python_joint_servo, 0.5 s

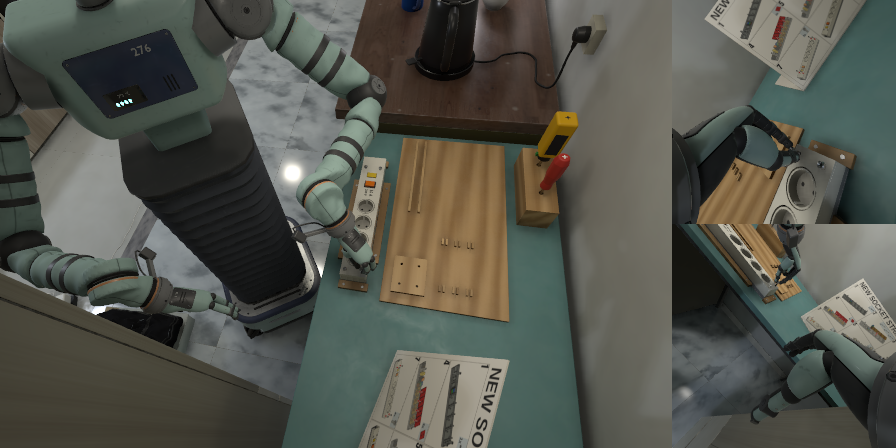R joints 34 29 -38 101 75 -82 12, 439 -50 109, 0 0 -100, 47 88 0, 81, tips 13 -10 103, 18 89 104, 3 90 105. L joints 24 45 -40 108 40 -98 106, 465 272 70, 5 2 -100, -90 -44 -6, 1, tips 13 -29 105, 13 -48 105, 5 -37 61. Torso joints 370. Base. Camera 769 163 819, -50 12 -86, 38 92 -9
right.servo_j([0.598, 0.499, -0.665, 1.770, 1.303, -1.432, 0.218])
right.gripper.move(0.081)
right.move_thumb(0.013, -0.010, 0.103)
right.move_index(0.018, 0.089, 0.104)
right.move_middle(0.003, 0.090, 0.105)
left.servo_j([0.416, 0.793, -0.694, 1.889, 0.702, -1.717, 1.844])
left.gripper.move(0.001)
left.move_thumb(0.013, -0.029, 0.105)
left.move_index(0.013, -0.048, 0.105)
left.move_middle(0.005, -0.037, 0.061)
torso.move(0.370)
base.move(0.000, 0.000, 0.000)

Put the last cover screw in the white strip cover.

left.servo_j([0.412, 0.792, -0.697, 1.888, 0.695, -1.712, 1.845])
left.gripper.move(0.000)
left.move_thumb(0.013, -0.031, 0.104)
left.move_index(0.013, -0.046, 0.105)
left.move_middle(0.005, -0.037, 0.060)
